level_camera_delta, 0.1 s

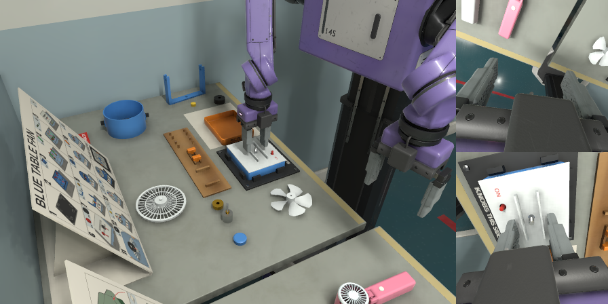R 76 600 816, 0 100 0, -89 0 -45, 43. L 302 461 483, 0 100 0, -64 0 77, 94. Base. Camera 668, 0 61 79, 100 0 0

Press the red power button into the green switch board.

R470480524500514501500 L500500501 B500500500
